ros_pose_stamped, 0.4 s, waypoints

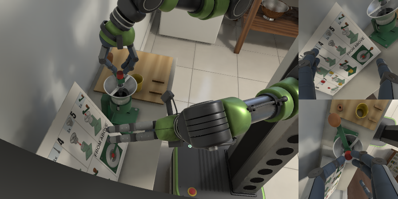R 522 99 255, -4 2 -100, -96 -29 3, 13, tips 0 -15 145, 12 14 147, -12 15 147. L 463 298 228, 79 -19 -58, -58 -53 -62, 126, tips 0 75 145, 12 -74 147, -12 -74 147. Base. Camera 443 651 782, -2 -64 -77, -100 -6 7
right_pose: {position: {x: 0.5221, y: 0.0988, z: 0.2549}, orientation: {x: 0.803, y: -0.596, z: -0.021, w: 0.003}}
right_gripper: {position: 0.0126}
right_thumb: {thumb_x: 0.0000, thumb_y: -0.0153, thumb_z: 0.1451}
right_index: {index_x: 0.0115, index_y: 0.0138, index_z: 0.1465}
right_middle: {middle_x: -0.0115, middle_y: 0.0150, middle_z: 0.1466}
left_pose: {position: {x: 0.4628, y: 0.2980, z: 0.2283}, orientation: {x: -0.757, y: 0.465, z: -0.435, w: 0.144}}
left_gripper: {position: 0.1261}
left_thumb: {thumb_x: 0.0000, thumb_y: 0.0752, thumb_z: 0.1454}
left_index: {index_x: 0.0115, index_y: -0.0741, index_z: 0.1465}
left_middle: {middle_x: -0.0115, middle_y: -0.0741, middle_z: 0.1465}
base: {forward: 0.0000, left: 0.0000, turn_left: 0.000}

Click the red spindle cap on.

right_pose: {position: {x: 0.5226, y: 0.0992, z: 0.2526}, orientation: {x: 0.803, y: -0.596, z: -0.004, w: 0.002}}
right_gripper: {position: 0.0000}
right_thumb: {thumb_x: 0.0000, thumb_y: -0.0090, thumb_z: 0.1452}
right_index: {index_x: 0.0115, index_y: 0.0060, index_z: 0.1466}
right_middle: {middle_x: -0.0115, middle_y: 0.0074, middle_z: 0.1467}
left_pose: {position: {x: 0.4628, y: 0.2978, z: 0.2283}, orientation: {x: -0.757, y: 0.466, z: -0.435, w: 0.144}}
base: {forward: -0.0001, left: 0.0001, turn_left: 0.000}
